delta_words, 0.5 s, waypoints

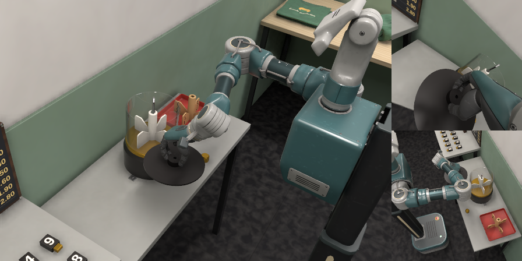R 21 846 884, 1 100 -1, -80 1 60, 33, tips 15 22 124, 24 70 125, 5 71 125, -10 41 58, -21 41 53. Base. Camera 1054, 6 64 77, 99 -10 0

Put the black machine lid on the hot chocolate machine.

R left 14 up 123 away 30 tipaway 0 close 15t502527492i498487497m500486495r500500499l500501499 B500500500
